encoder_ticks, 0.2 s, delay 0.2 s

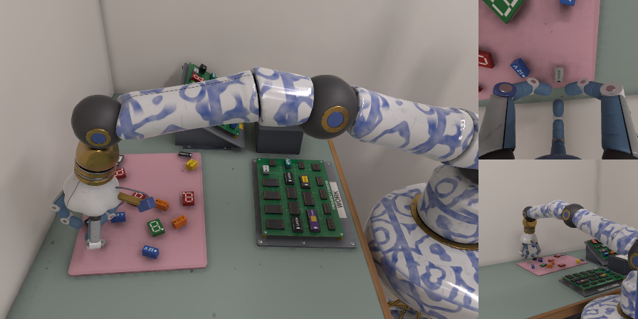R joints -5 67 10 32 -14 68 -40, 766 80 42, 25 -4 -97, 60 79 12, 23, tips 0 -20 132, 17 10 133, -17 10 132. Torso joints 483. Base. Camera 526 540 594, -3 -78 -63, -100 0 6
1987,2806,2158,2409,1886,2822,1588,23,0,-20,132,17,10,133,-17,10,132,483,0,0,2048

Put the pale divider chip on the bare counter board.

1987,2808,2155,2449,1884,2781,1598,23,0,-19,132,16,10,133,-16,10,132,483,0,0,2048
